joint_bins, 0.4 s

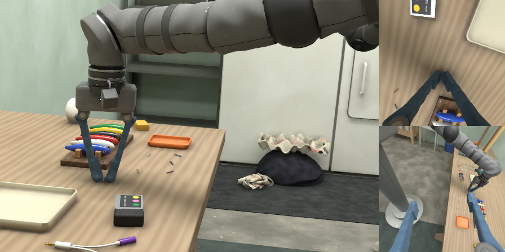R joints 21 50 4 122 -110 118 -105, 396 -222 308, 2 79 -61, 91 24 34, 124. L joints 67 3 -69 35 91 -98 -23, 680 91 13, 0 0 -100, 99 12 0, 5. Camera 439 1130 362, 9 -97 -23, -99 -10 6

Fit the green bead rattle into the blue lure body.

128 128 128 128 128 128 128 255 123 143 124 162 133 119 133 16
